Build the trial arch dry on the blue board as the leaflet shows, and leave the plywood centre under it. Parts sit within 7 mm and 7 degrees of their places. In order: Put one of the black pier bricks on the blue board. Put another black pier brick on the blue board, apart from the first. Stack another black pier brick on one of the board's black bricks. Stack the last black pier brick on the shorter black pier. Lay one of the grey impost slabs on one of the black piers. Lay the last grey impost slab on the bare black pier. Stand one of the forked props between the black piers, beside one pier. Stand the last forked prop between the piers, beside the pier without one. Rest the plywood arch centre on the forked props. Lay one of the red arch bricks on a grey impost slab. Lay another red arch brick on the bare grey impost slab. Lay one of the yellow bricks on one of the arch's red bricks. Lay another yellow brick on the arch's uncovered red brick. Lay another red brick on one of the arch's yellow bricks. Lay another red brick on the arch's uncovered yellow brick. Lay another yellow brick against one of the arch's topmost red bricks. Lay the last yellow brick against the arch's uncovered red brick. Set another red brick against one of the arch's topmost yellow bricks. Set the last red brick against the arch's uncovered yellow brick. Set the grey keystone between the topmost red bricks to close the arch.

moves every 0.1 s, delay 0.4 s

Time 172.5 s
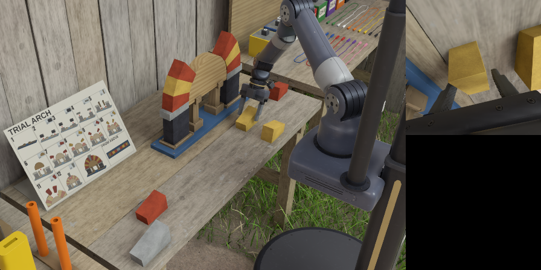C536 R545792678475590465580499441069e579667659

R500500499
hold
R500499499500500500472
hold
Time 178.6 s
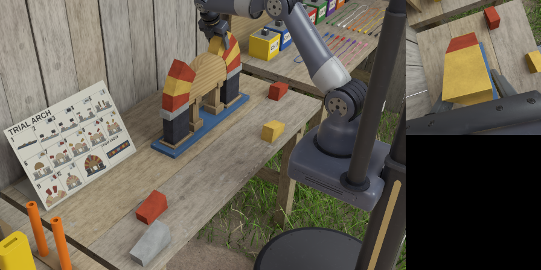C536 R515723705524592532581499441066e562648631

R494462489
R496465489
R501472489
R512482484
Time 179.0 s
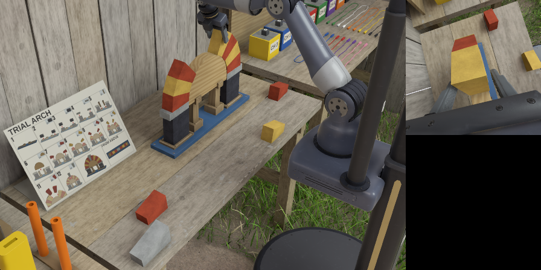C536 R514713702524592532581500441066e563646629

R524492477500500500503
R533503473
R537514471
R537524473
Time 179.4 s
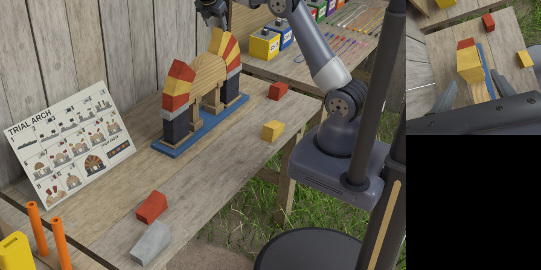C536 R513700697524592532581500441066e563643626

R534529475501500499500
R533534476
R530536477
R530539479
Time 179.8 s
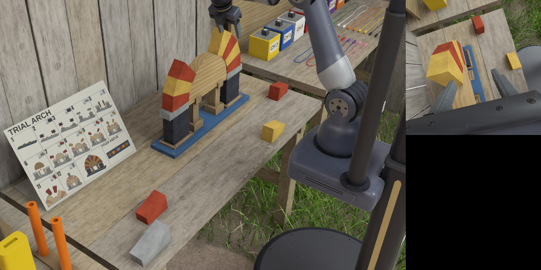C536 R527703686523592532581500441069e575632616

R528540480
R525540482
R525542483
R524543484
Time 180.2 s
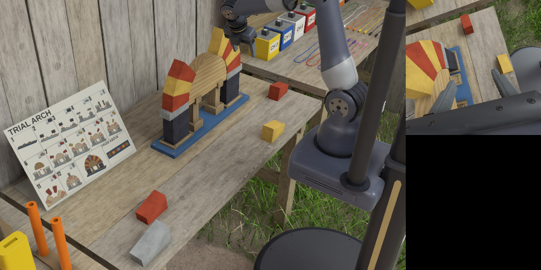C536 R540719675524591533581500441069e583626609

R522544485
R522545485
R521545486
R520546487
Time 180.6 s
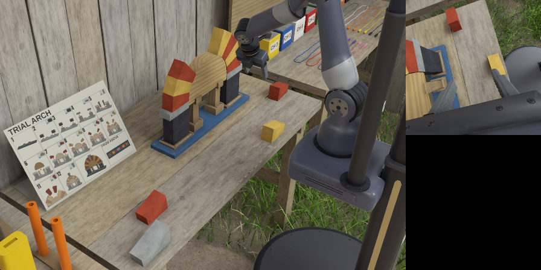C536 R552737667525591533581500441069e584625608

R518545489501500500500
R516542490
R513537492
R510528496
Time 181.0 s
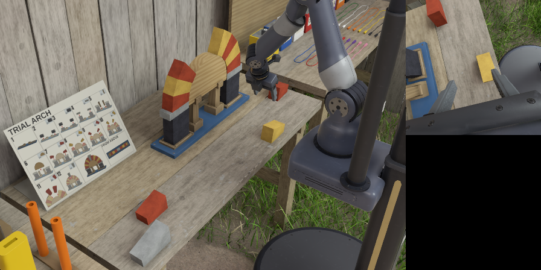C536 R561757661525591533581500441069e579629614

R507519499
R504509499
hold
hold
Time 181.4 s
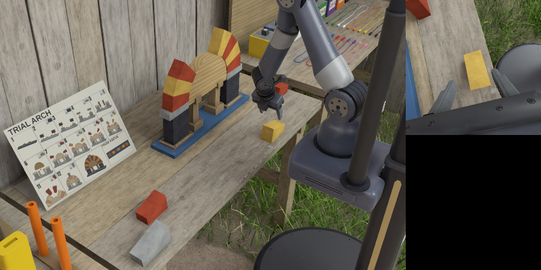C536 R567774657525591534581500441069e569638623

hold
hold
R500500501
R500500502
hold
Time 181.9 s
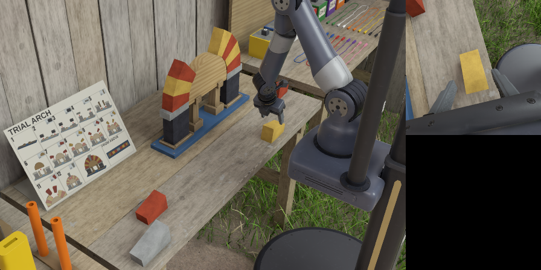C536 R569778657525591534581500441069e566642626

hold
hold
R502507501
R503514503
R504521505499500500500
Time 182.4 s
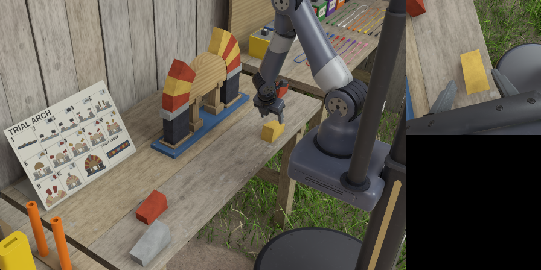C536 R568778657525591534580500441069e566642627

R505524506
R506526507
R505525506
R504522505
R504517504
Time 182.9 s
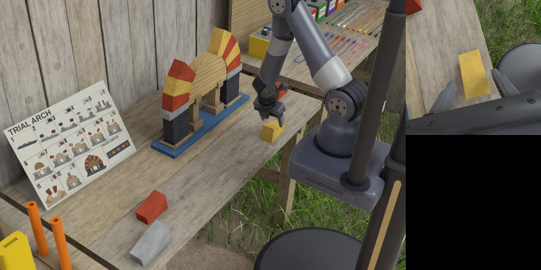C536 R569783659525591533580499441069e564647631

R503511503
R501505502
hold
R501500500
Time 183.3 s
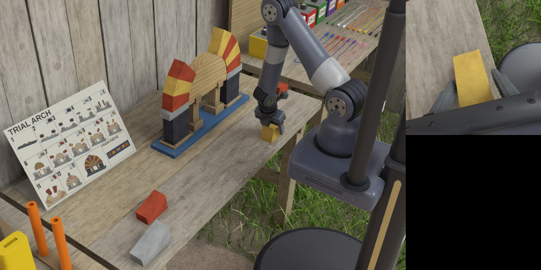C536 R571794661525591533580499441069e560657639

R501500500500500500472
hold
hold
hold
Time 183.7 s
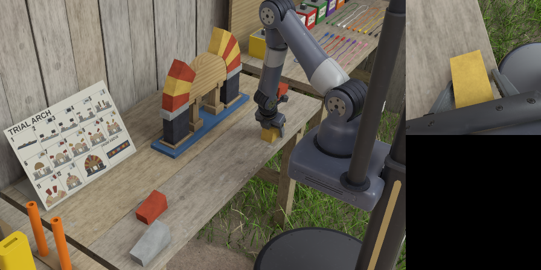C536 R572798662525591533580499440069e559660641

hold
hold
hold
hold
